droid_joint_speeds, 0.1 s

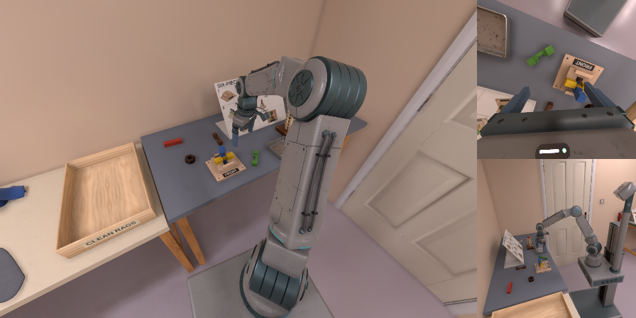R joints 47 26 40 97 -15 60 -36, 554 -135 158, 7 5 -100, -55 84 0, 110. Torso joints 462. Base. Camera -2 119 635, 65 -27 -71, -39 -92 0

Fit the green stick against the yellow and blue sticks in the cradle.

[1.06, 0.50, 0.63, 0.13, 0.22, -0.34, -1.52, 0.00, -0.001, 0.000, 0.000, 0.00]
